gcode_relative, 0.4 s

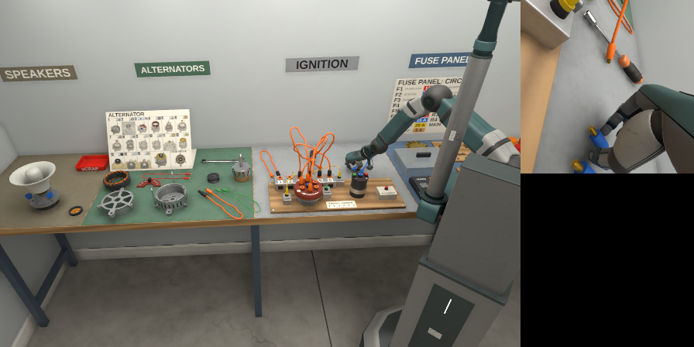R 260 608 875, 34 4 -94, -12 99 0, 11, tips 15 29 124, 15 65 125, 7 43 74. Base. Camera -1138 6 1895, 61 54 -58, 65 -76 -2

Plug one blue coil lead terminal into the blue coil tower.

G91 G1 X-0.1 Y-0.2 Z-0.7 A0.0 B0.0 C0.0 S3.2
M100 (thumb) 0.3 5.0 -0.7
M100 (index) 1.0 -5.3 -0.1
